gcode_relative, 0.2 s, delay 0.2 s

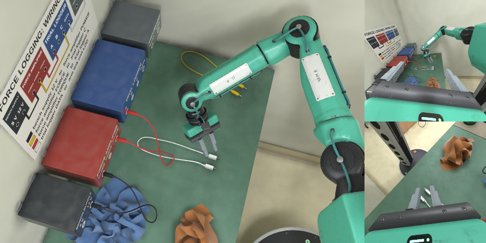R 373 -451 960, -25 56 -79, 90 43 1, 25. L 526 71 1346, -21 -95 -24, -90 28 -33, 110. Camera 523 45 2266, -5 -42 -90, -99 12 0

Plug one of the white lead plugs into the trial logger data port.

T1 G91 G1 X17.1 Y-4.2 Z-25.9 A-0.2 B0.0 C13.3 S24.7
